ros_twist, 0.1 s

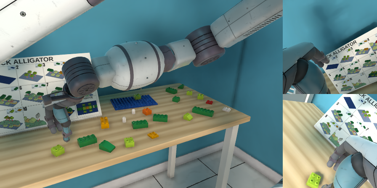R 519 353 811, 5 1 -100, 97 26 4, 48, tips 21 24 154, 30 92 155, 6 92 154. L 637 451 1133, 0 0 -100, -100 0 0, 119, tips 21 14 152, 30 -130 154, 6 -130 154. Base. Camera -151 461 1199, 78 -50 -37, -53 -85 1

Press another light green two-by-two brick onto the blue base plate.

right_twist: {linear: {x: -0.028, y: 0.049, z: -0.045}, angular: {x: -0.02, y: 0.00, z: 0.04}}
right_gripper: {position: 0.048}
right_thumb: {thumb_x: 0.000, thumb_y: 0.000, thumb_z: 0.000}
right_index: {index_x: 0.000, index_y: 0.000, index_z: 0.000}
right_middle: {middle_x: 0.000, middle_y: 0.000, middle_z: 0.000}
left_twist: {linear: {x: 0.000, y: 0.000, z: 0.000}, angular: {x: 0.00, y: 0.00, z: 0.00}}
left_gripper: {position: 0.119}
left_thumb: {thumb_x: 0.000, thumb_y: 0.000, thumb_z: 0.000}
left_index: {index_x: 0.000, index_y: 0.000, index_z: 0.000}
left_middle: {middle_x: 0.000, middle_y: 0.000, middle_z: 0.000}
cmd_vel: {linear: {x: 0.000, y: 0.000}, angular: {z: 0.00}}
